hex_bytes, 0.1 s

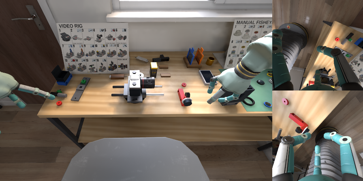R 323 414 319, -11 99 11, 17 12 -98, 42, tips 0 -29 146, 25 14 146, -25 15 145. L -404 375 247, 0 100 0, -78 0 63, 120, tips 0 6 145, 86 -49 137, -86 -49 138. Base. Head -1 49. Camera 566, 0 76 65, 100 0 0

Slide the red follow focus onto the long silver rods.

7B67828698457EB61AE4F80088F7C374F79F7A08AF7997A080080080080080080027C800800800800800800800800800800800800800800
